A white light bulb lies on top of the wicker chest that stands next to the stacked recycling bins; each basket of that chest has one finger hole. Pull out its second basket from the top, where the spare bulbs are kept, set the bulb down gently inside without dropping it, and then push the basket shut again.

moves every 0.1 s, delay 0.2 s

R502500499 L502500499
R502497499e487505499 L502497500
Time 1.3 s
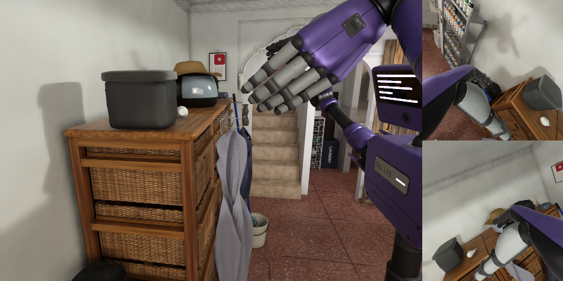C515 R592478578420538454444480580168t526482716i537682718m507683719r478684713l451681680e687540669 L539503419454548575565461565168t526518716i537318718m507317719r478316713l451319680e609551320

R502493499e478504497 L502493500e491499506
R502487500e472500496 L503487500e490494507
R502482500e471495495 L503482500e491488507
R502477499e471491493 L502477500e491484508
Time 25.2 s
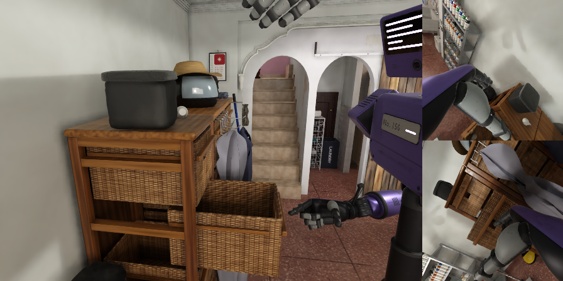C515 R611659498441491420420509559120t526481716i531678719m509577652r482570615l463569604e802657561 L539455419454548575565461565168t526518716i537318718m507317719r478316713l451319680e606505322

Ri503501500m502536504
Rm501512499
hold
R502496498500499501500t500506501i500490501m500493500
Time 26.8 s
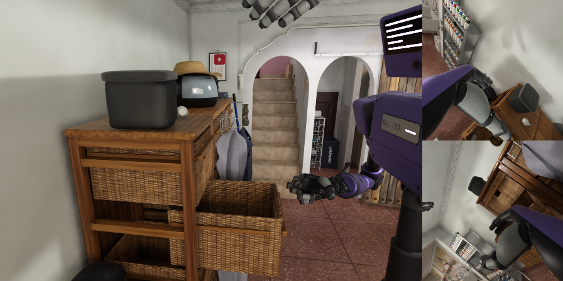C515 R606624494470489405406484531095t527521718i541642719m511641719r482570615l463569604e753668625 L539455419454548575565461565168t526519716i537318718m507317719r478316713l451319680e606505322

R481472506506495505500i500498500r500501500e432478538
R480472507506496504500t499500500i500499500e436475533
R480472507506497504500t500504500i500497500m500498500r500501499e437472531
R478472507507497504500t500501500i500499500m500499500r500500501e440469529
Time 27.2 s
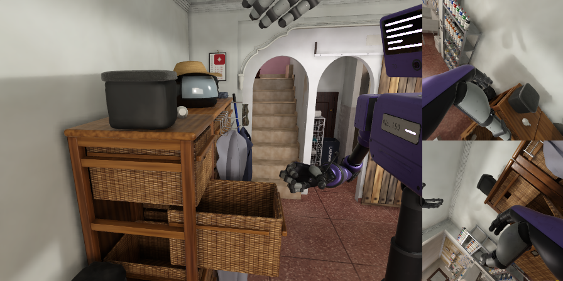C515 R598612495480494402405477521086t527525718i541638719m511638719r482570615l463569604e727661642 L539455419454548575565461565168t526518716i537318718m507317719r478316713l451319680e606505322

R477472508507497503500t500505500i500498500m500498500r500500499l501500499e443466526
R477471508507498503500t500499500i500501500m500501500r500500501l501500500e446463525
R477472508507498503500e449461522
R478471508507498502500e453459520
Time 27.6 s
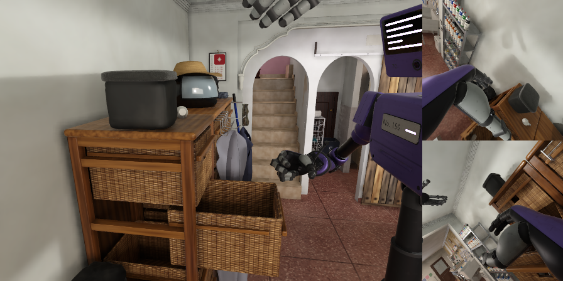C515 R589601498487502401405471512082t526528718i541636720m511636719r482570615l463569604e705648655 L539455419454548575565461565168t526519716i537318718m507317719r478316713l451319680e606505322

R478470508507499502500e456458517
R478471508507500502500e458458515
R477471507507500502500e460457513
R476470508508500502500e462456511
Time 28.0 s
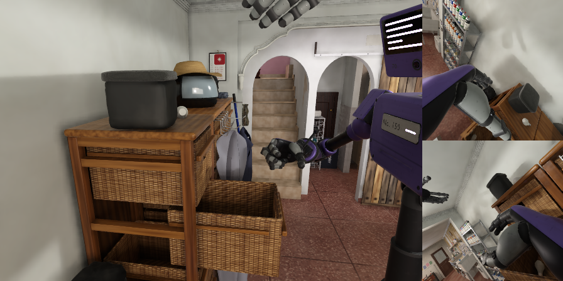C515 R578590501490511401405468505084t526527718i541637719m511637719r483570616l463569604e687632664 L539455419454548575565461565168t526519716i537318718m507317719r478316713l451319680e606505322

R474468508508500502500e463455508
R473467509509500502500e464455505
R471464510510501502500e465459501
R469462511510502501500e465465495
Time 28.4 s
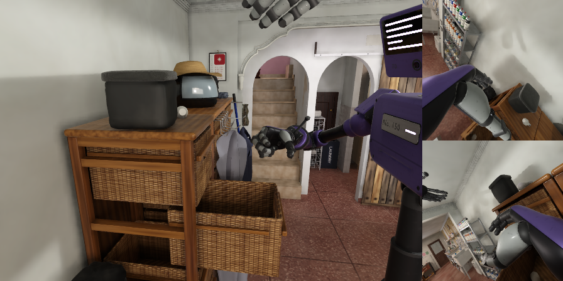C515 R567579504492522403406466500084t526527718i541637719m511637719r483570616l463569604e673614669 L539455419454548575565461565168t526518716i537318718m507317719r478316713l451319680e606505322

R466460511510502501500e463475487
R464458511511502501500e460480481
R463459512511502501500e460474481
R462460512511503501500e463466484 L502499499
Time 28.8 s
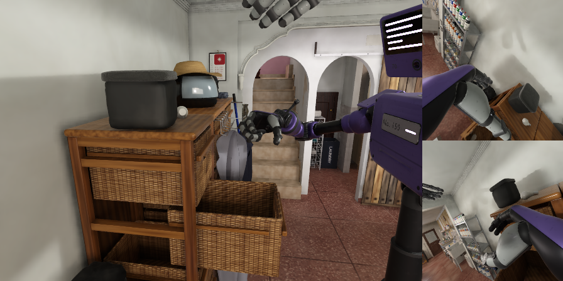C515 R553566510493536407406466494084t526527718i541637719m511637719r483570616l463569604e660598669 L540455419454548575565461565168t526519716i537318718m507317719r478316713l451319680e606505322

R461462514510504501500e465462483
R461463515510504501500
R460464516510504501500
R459466516510504500500
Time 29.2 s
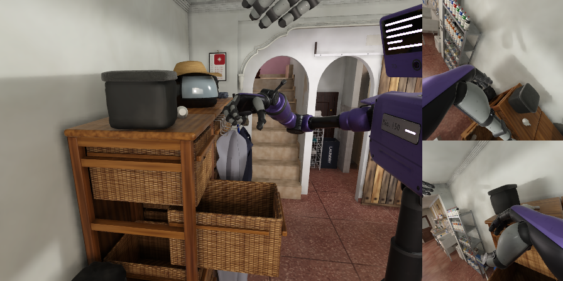C515 R535551516493551414406469489084t526527718i541637719m511637719r483570616l463569604e646582664 L539455418454548575565461565168t526519716i537318718m507317719r478316713l451319680e606505322

R458469516510504500500
R457471515511505500500
R457473515511505500500
R456474516511505500500e470460461
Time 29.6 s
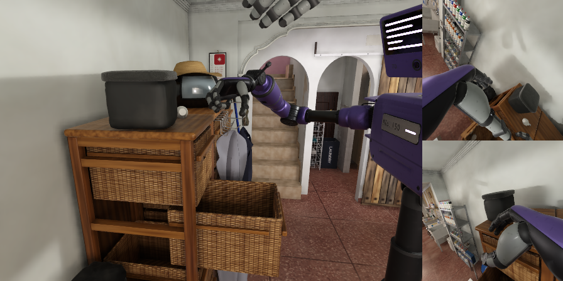C515 R517538524494564424405473485084t526527718i541637719m511637719r483570616l463569604e633566655 L539455419453548574565461566168t526519716i537318718m507317719r478316713l451319680e606505322

R455477516511506500500e473459459
R455480516511506500500e474460454
R458486514511506500500e476464451
R461490512510506500500e477464448
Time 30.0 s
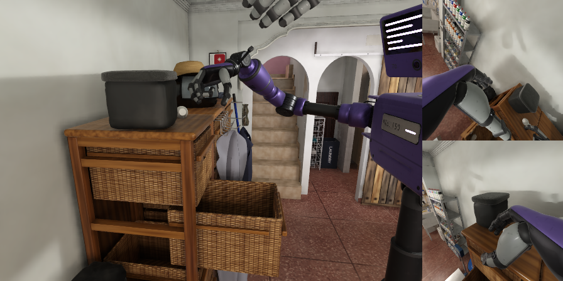C515 R497528533496576435403480483084t526527718i541637719m511637719r483570616l463569604e622547641 L540455419453548574565461566168t526519716i537318718m507317719r478316713l451319680e606505322

R468493510509506500500e482470450
R475495508508506501500
R478498507508506502500
R480498506507505501500
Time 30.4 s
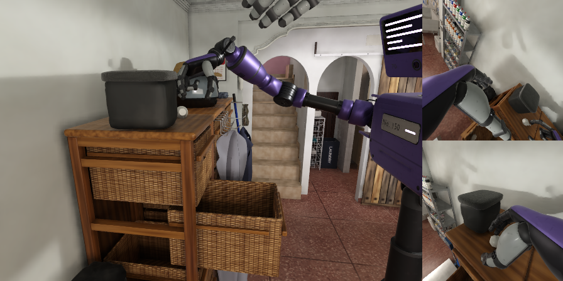C515 R480524540500584446402489483084t526527718i541637719m511637719r483570616l463569604e615529621 L539455418453548574564461566168t526519716i537318718m507317719r478316713l451319680e606505322

R485499504506504501500
R491500499505503502500
R495500495505502502500
R499500496504501502500
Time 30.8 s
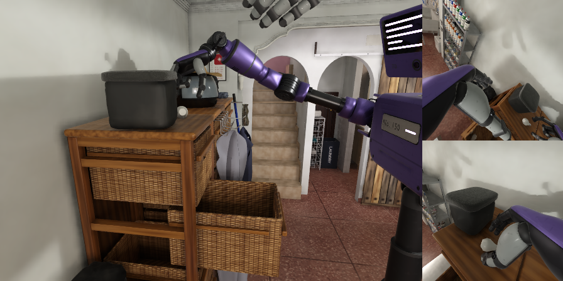C515 R471523545500589454401493485084t526527718i541637719m511637719r483570616l463569604e611519605 L539455419454548574564461566168t526519716i537318718m507317719r478316713l451319680e606505322

R503502498503502501500
R505504499
R506503499501501502500
R507502499
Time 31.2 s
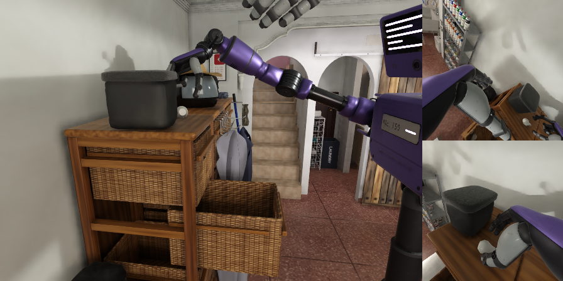C515 R467523545500591458401494486084t526527718i541637719m511637719r483570616l463569604e611514595 L540455418454548575565461565168t526518716i537318718m507317719r478316713l451319680e606505322

hold
R508505493
R506514488t500501500i500499500
R504522487t500505500i500495500m500495500
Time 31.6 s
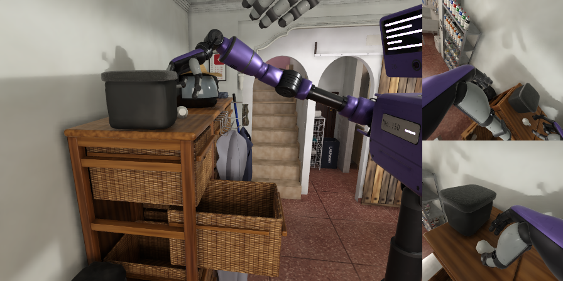C515 R466524546499591459401493487084t526527718i541637719m511637719r483570616l463569604e611515596 L539455419454548575565461565168t526518716i537318718m507317719r478316713l451319680e606505322

R503524487500499501500
R504521486499499501500t499500500i500499500m501500500
R507517485t500503500i500498500m500499500r500500499l500500499
R508513484t500499500i500499500m501500500l500499500
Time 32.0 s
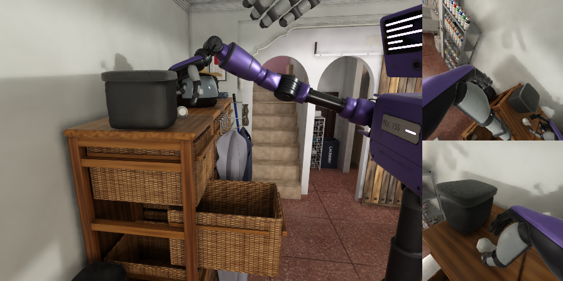C515 R464533544499591459401493489077t527530718i541633720m511633719r483570616l463569604e609522601 L539455418454548575565461565168t526518716i537318718m507317719r478316713l451319680e606505322

R507511484500499501500t500504500i500497500m500497500r500500498l500500499
R506508487t500508499i500496499m500495499r500500495l501501496
Rt500501500i500501500m500499500r500500501l501500500
R504498498
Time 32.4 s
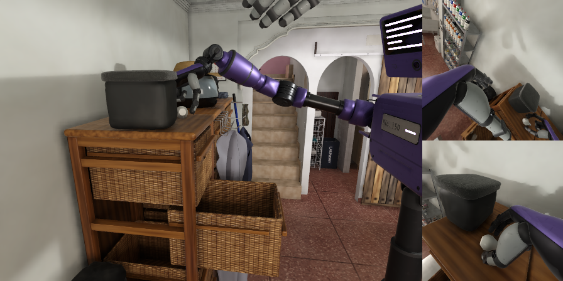C515 R465541540498591458401493489075t526531718i541631720m511633719r483570615l462568604e608529606 L540455418454548575565461565168t526519716i537318718m507317719r478316713l451319680e606505322

Rt500502501i500496501m500496501e494491472
Rt500511500i500488500m500489500l500500501
Rt500512500i500487500m500488500
Rt500511500i500494500m500489500
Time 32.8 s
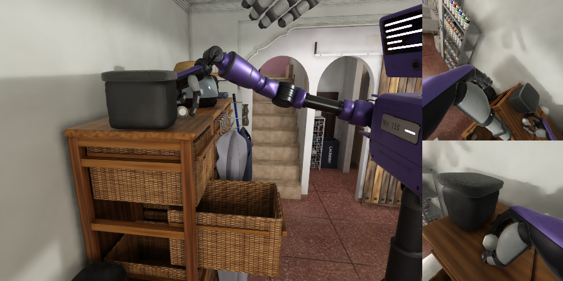C515 R465543538498591459401493488071t526534718i541630720m511631719r483570615l463568604e608530606 L539455419454548575565461565168t526518716i537318718m507317719r478316713l451319680e606505322

Rt500499500i500499500m499500500
Rt500504499i500498499m500499499r500501498l501500499
Rt500508498i500496499m500498498r500500495l501501495
Rt500511497i499495498m500495498r500500495
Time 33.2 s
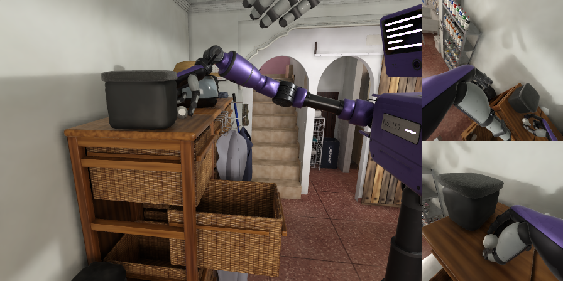C515 R465542538498591458401493488053t527541719i541620720m511621720r483570616l463568604e609529607 L540455418454548575565461565168t526519716i537318718m507317719r478316713l451319680e606505322

Ri499495499r500500495l501501496
Rt501512498i499494499m500494499r500501495l501501496
Rr500501495l501501496
Rr500501495l501501496
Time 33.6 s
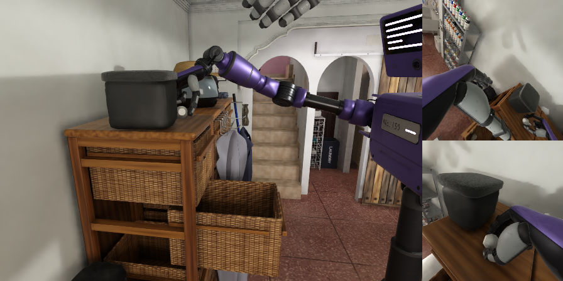C515 R465543538498591458401493488051t526543717i541619719m511621719r483570610l463569599e609529607 L539455418454548575565461565168t526519716i537318718m507317719r478316713l451319680e606505322

Rr499501495l500501496
hold
Rt500511498r499501495l500501496
R503498500
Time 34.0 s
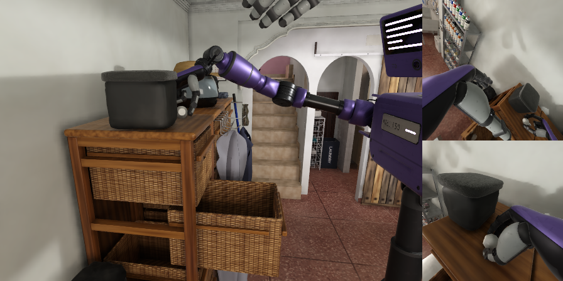C515 R465543539498591458401493488051t527543718i541619719m511621719r483571604l463571594e609529607 L539455418454548575565461565168t526519716i537318718m507317719r478316713l451319680e606505322

R502497500r500502497l500501497
hold
Rr500503499l500501499
hold
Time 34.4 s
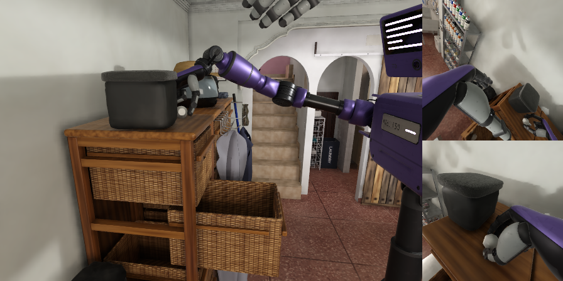C515 R464542539498591458401493488051t526543718i541619719m511620719r483572599l462572590e608529606 L539455419454548575565461565168t526519716i537318718m507317719r478316713l451319680e606505322

hold
hold
Re496488473
Re497483474
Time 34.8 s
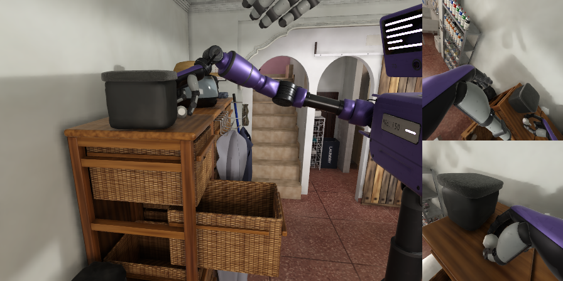C515 R464542539498591458401493488051t526543718i541619719m511621719r483575598l461573589e608529606 L539455418454548575565461565168t526519716i537318718m507317719r478316713l451319680e606505322

Re497485474
Re496488475
Re496489475
Re495490474
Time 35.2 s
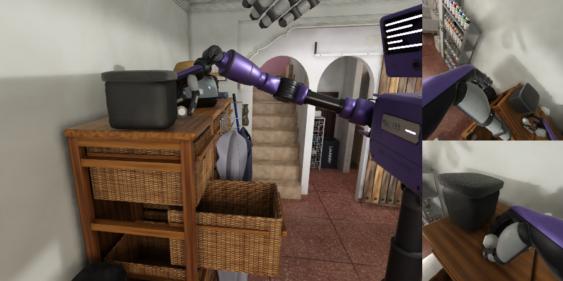C515 R465543538499591458401493488051t526543718i541619719m511621719r483575598l461573589e610524607 L540455418454548575565461565168t526519716i537318718m507317719r478316713l451319680e606505322

Re494492472
Re494494472
Re493495470
R503497500501501501500e492496469
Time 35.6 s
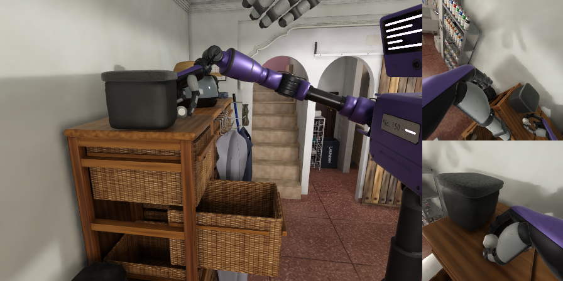C515 R464543538499591458401493488051t526543718i541619719m511621719r483575598l461573589e613517608 L539455419454548575565461565168t526519716i537318718m507317719r478316713l451319680e606505322

Re491498469
R504497500e491499469
Re490501468
R504498500e489503468
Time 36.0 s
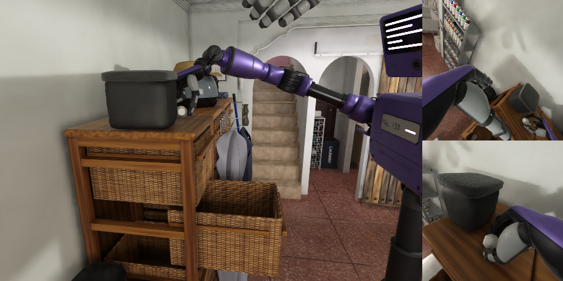C515 R464542539499591458401493488051t526543718i541619719m511621719r483575598l461573589e615510607 L539455419454548575565461565168t526519716i537318718m507317719r478316713l451319680e606505322

Re488505468
Re487506468
Re486508468
Re485510467
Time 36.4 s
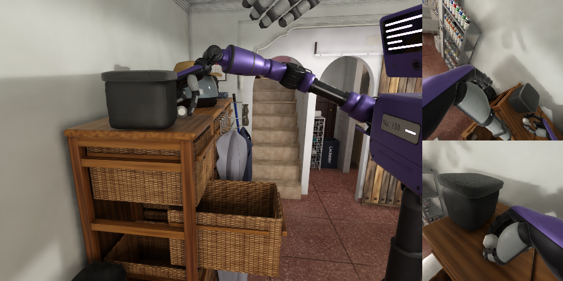C515 R464542539499591458401493488051t526543718i541619719m511621719r483575598l461573589e618504605 L539455418454548575565461565168t526519716i537318718m507317719r478316713l451319680e606505322

Re485511467
Re484513468
Re483514468
Re482516468
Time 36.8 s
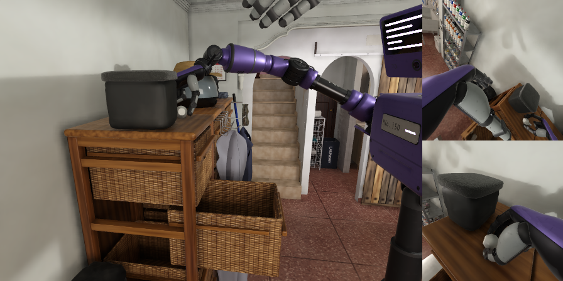C515 R464542539499591458401493488051t526543718i541619719m511621719r483575598l461573589e620498602 L539455419454548575565461565168t526518716i537318718m507317719r478316713l451319680e606505322

hold
hold
hold
R503501501
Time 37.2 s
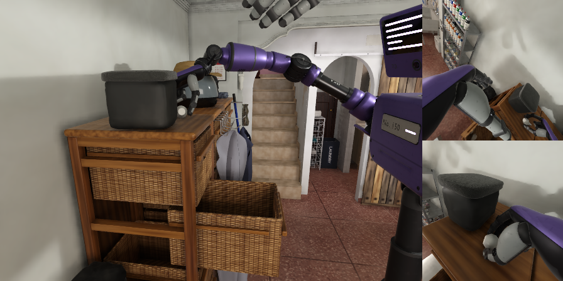C515 R464542538498591458401493488051t526543718i541619719m511621719r483575598l461573589e621494598 L539455418454548575565461565168t526518716i537318718m507317719r478316713l451319680e606505322

hold
hold
R507493500
R512483499
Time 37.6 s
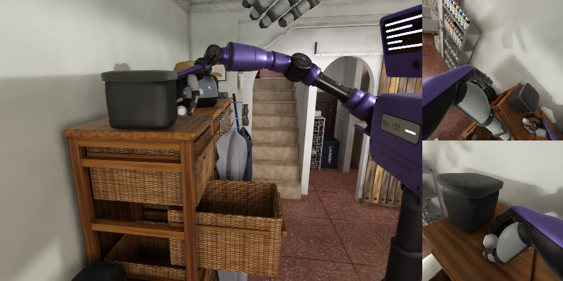C515 R464542539498591459401493488051t526543718i541619719m511621719r483575598l461573589e622494598 L539455419454548575565461565168t526519716i537318718m507317719r478316713l451319680e606505322

R518474498e489514491
R523472497501501501500e492510498
R530480496502502500500e496505504
R538489492502502498500e502503511
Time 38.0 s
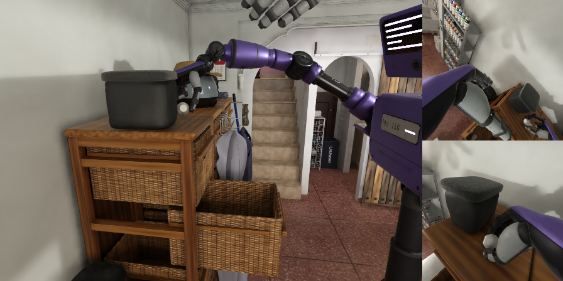C515 R468536538498591458401492489051t526543718i541619719m511621719r483575598l461573589e625491601 L539455418454548575565461565168t526518716i537318718m507317719r478316713l451319680e606505322

R543494488502503498500e505501515
R548497485503503497500e507499513
R552499482503503497500e508497510
R553502479503503497500e510492503
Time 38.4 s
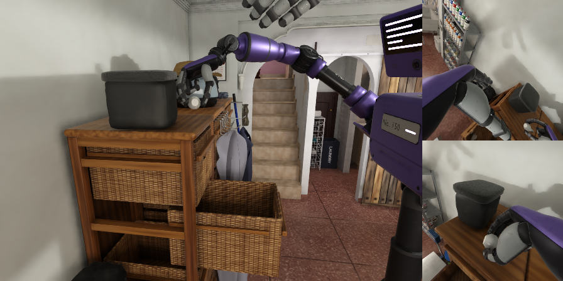C515 R482531535495592461400492494051t526543718i541619719m511621719r483575598l461573589e636482613 L539455419454548575565461565168t526519716i537318718m507317719r478316713l451319680e606505322

R553507478503503497500e511487495
R549514477503503497500e510485488
R544522478503504497500e504490487
R536534480503505496500e489504493
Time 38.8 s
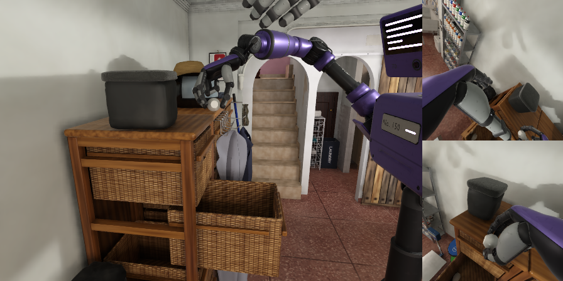C515 R505534527493593464400493501051t526543718i541619719m511621719r483575598l461573589e652470620 L540455419454548575565461565168t526519716i537318718m507317719r478316713l451319680e606505322

R527543482503505496500e477515497
R518550485502505497500e467523498
R513552486502504497500e465523494
R510553487501504497500e462527494
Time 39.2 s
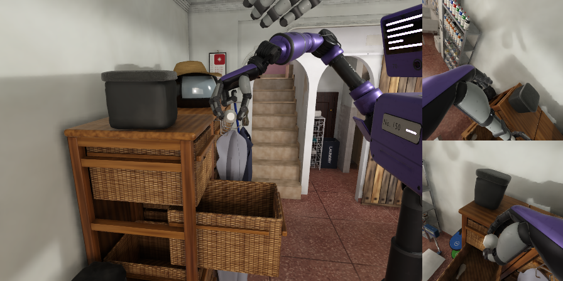C515 R521547518490594467401493510051t526543718i541619719m511620719r483575598l461573589e660463617 L540455418454548575565461565168t526519716i537318718m507317719r478316713l451319680e606505322

R509553487501504498500e459531497
R507554489500504498500e457536499
R506553491500505499500e460531492
R505555492500505499500e462530489
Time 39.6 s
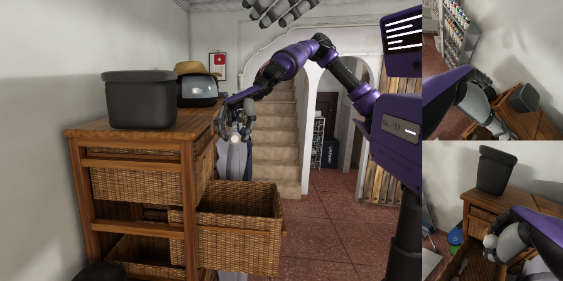C515 R524571513489594469402495518051t526543718i541619719m511620719r483575598l461573589e652469615 L539455418454548575565461565168t526518716i537318718m507317719r478316713l451319680e606505322

R506554491500504499500e459539495
R506554491500504499500
R505554492499505500500
R505553492499505500500e466534484
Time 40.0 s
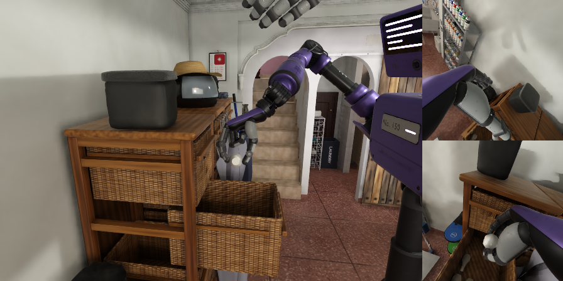C515 R526595509487595470404495526051t526543718i541619719m511620719r483575598l461573589e639479613 L539455418454548574565461565168t526518716i537318718m507317719r478316713l451319680e606505322

R505548493499504500500
R504537495500503500500e471539496
R504524497e476538504
R503511499500501500500e485526503
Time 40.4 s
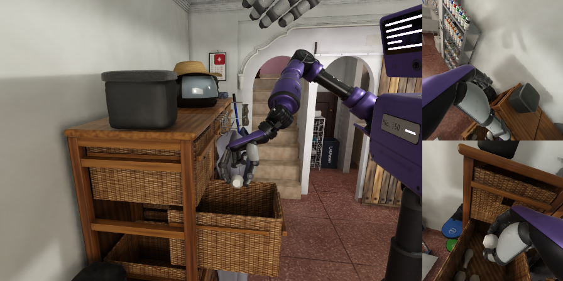C515 R527618506485594470406495533051t526543718i541619719m511620719r483575598l461573589e628490608 L539455419454548574565461565168t526519716i537318718m507317719r478316713l451319680e606505322

hold
R503499500
hold
hold
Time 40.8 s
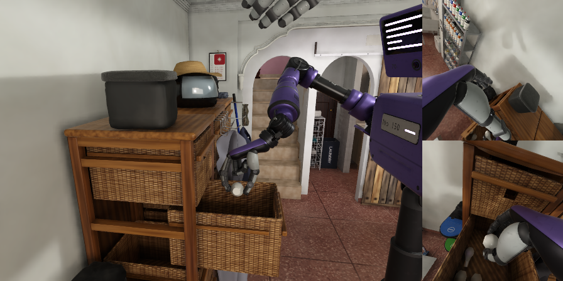C515 R527624505484594470406495535051t526543718i541619719m511620719r483575598l461573589e623498610 L539455419454548575565461565168t526518716i537318718m507317719r478316713l451319680e606505322

hold
hold
R502500500
Rm500494498r499501499
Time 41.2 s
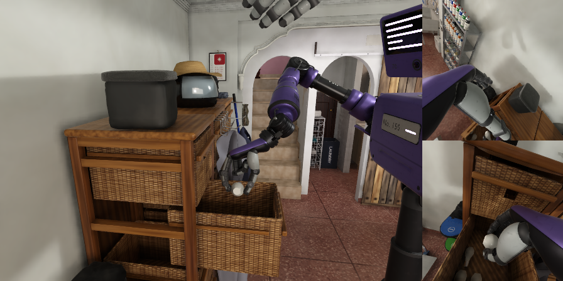C515 R527624505484594470406495535051t526543718i541619719m511620719r483575598l461573589e623498610 L539455418454548575565461565168t526518716i537318718m507317719r478316713l451319680e606505322

hold
hold
R497510501
R492522502
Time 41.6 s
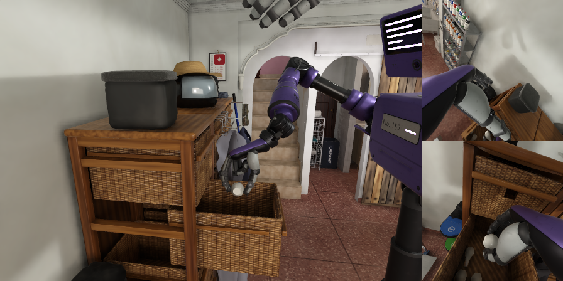C515 R527625505484594470406495535051t526543718i541619719m511620719r482575598l461573589e623498610 L540455418454548575565461565168t526519716i537318718m507317719r478316713l451319680e606505322

R487533502e480533494
R484538503e479536493
R484539503e479539493
R485539503e480541493
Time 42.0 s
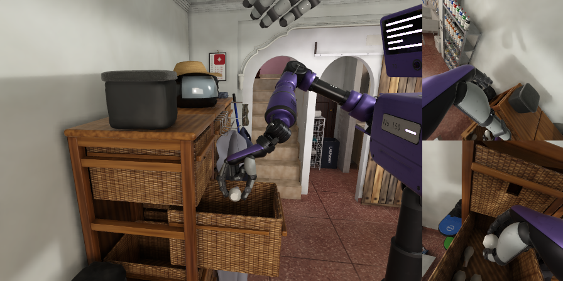C515 R523633506485594471406496534051t526543718i541619719m511620719r482575598l461573589e619504609 L540455418454548575565461565168t526519716i537318718m507317719r478316713l451319680e606505322

R486539503e481542492
R485539503e482543492
R485538503e484542492
R485538503e485550497
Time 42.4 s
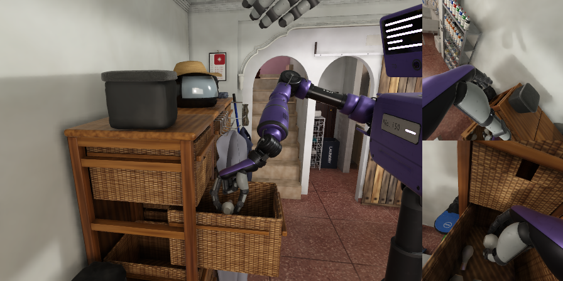C515 R516651507486594470406497534051t526543718i541619719m511620719r482575598l461573589e612517607 L540455418454548575565461565168t526519716i537318718m507317719r478316713l451319680e606505322

R485537503e487559504
R485537504e490568509
R486538504e493575510
R486538503e496574508
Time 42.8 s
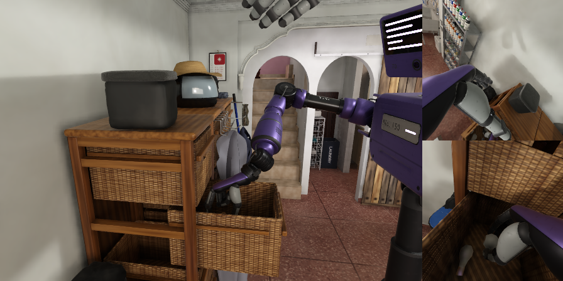C515 R508668508486595471406497534051t526543718i541619719m511620719r482575598l461573589e607534606 L539455418454548575565461565168t526519716i537318718m507317719r478316713l451319680e606505322

R488533503e499566504
R492527502e501551501
R496520500e501542498
R499516499e502540498
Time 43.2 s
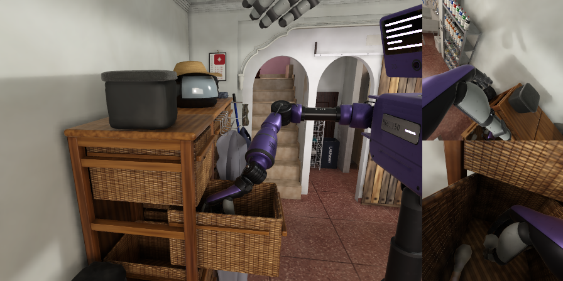C515 R501684510487595471406497534051t526543718i541619719m511620719r482575598l461573589e606559610 L539455419454548574565461565168t526518716i537318718m507317719r478316713l451319680e606505322

R501513499e502533497
R500508500
R501506501
R502505500
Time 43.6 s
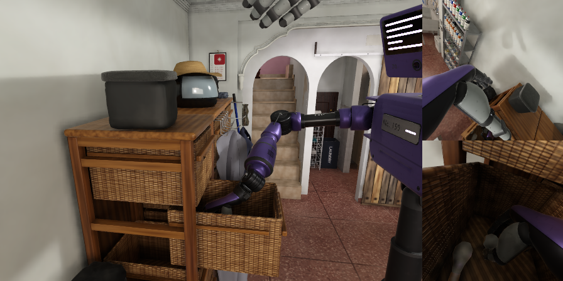C515 R500692510485594471406496534051t526543718i541619719m511620719r482575598l461573589e607572612 L540455418454548575565461565168t526519716i537318718m507317719r478316713l451319680e606505322

R502503499
hold
hold
hold
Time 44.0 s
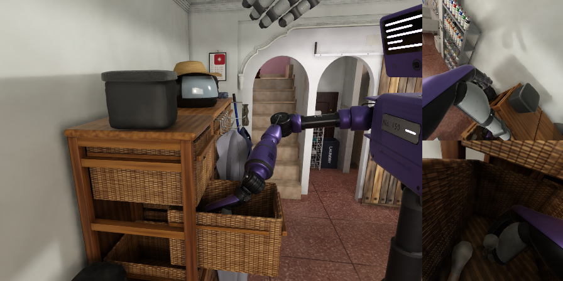C515 R499694510484594470406495535051t526542718i541619719m511620719r482575598l461573589e607574612 L540455418454548575565461565168t526519716i537318718m507317719r478316713l451319680e606505322

Rt501507499i500497500m500496499
Rt500501500i500499500m500499500
Rt500499500i500501500m500501500l500500501
Rt499498500i500503500m500503500l500500501
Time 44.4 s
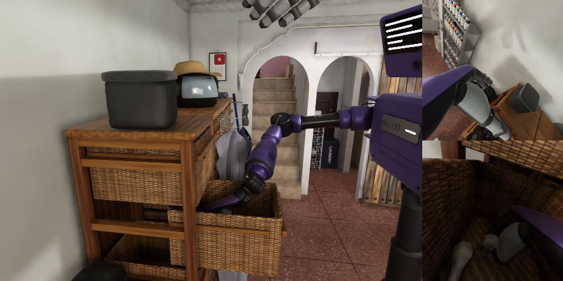C515 R499694510484594470406495535051t527542718i541619719m511620719r482575598l461573589e607574612 L539455418454548575565461565168t526518716i537318718m507317719r478316713l451319680e606505322

Rt500497500i500504500m500504500l501500500
Rt500494500i500507500m500506500r500499502l501499502
Rt500491500i500511500m500510500r500500506
Rr500498506l501497505
